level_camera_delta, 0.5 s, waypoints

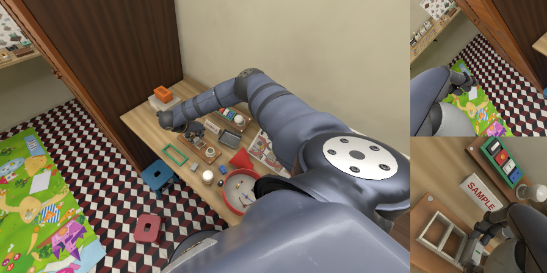R -45 646 463, 15 98 -15, 69 1 72, 30, tips 15 25 124, 25 69 125, 6 70 125, -10 43 56, -22 42 51. L -399 179 157, 0 100 0, 59 0 -81, 96, tips 15 12 123, 21 -106 124, 4 -106 125, -13 -107 122, -28 -104 102. Base. Head -36 54. Camera 694, 0 81 59, 100 0 0

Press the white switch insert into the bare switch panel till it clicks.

R500513500500500500485t504535486i497482495m499484493r500500500l500500500 B500500500
